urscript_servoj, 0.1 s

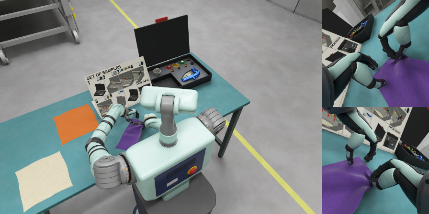R joints 17 13 -36 107 18 -105 113, 446 -101 15, 16 21 -96, 83 -56 2, 0, tips 14 37 102, 17 49 105, 4 48 104. L joints 56 13 -53 59 88 -60 -5, 506 -65 18, -14 -8 -99, -43 90 -1, 42, tips 13 -12 105, 18 -66 105, 3 -67 105. Torso joints 320. Base. Camera -369 263 1180, 57 -34 -75, -52 -85 0
servoj([0.2926, 0.2277, -0.6291, 1.8671, 0.3093, -1.8299, 1.9673]) # right
rq_move(255) # right
set_thumb([0.014, 0.037, 0.102]) # right
set_index([0.017, 0.049, 0.105]) # right
set_middle([0.004, 0.048, 0.104]) # right
servoj([0.9831, 0.2211, -0.9322, 1.0237, 1.5357, -1.0526, -0.0953]) # left
rq_move(123) # left
set_thumb([0.013, -0.012, 0.105]) # left
set_index([0.018, -0.066, 0.105]) # left
set_middle([0.003, -0.067, 0.105]) # left
set_torso([0.320])
set_base([0.000, 0.000, 0.0000])

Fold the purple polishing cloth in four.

servoj([0.2926, 0.2279, -0.6296, 1.8663, 0.3087, -1.8289, 1.9677]) # right
set_thumb([0.014, 0.048, 0.097]) # right
set_index([0.017, 0.038, 0.100]) # right
set_middle([0.004, 0.045, 0.103]) # right
servoj([0.9829, 0.2200, -0.9311, 1.0192, 1.5371, -1.0518, -0.1001]) # left
rq_move(122) # left
set_thumb([0.013, -0.013, 0.105]) # left
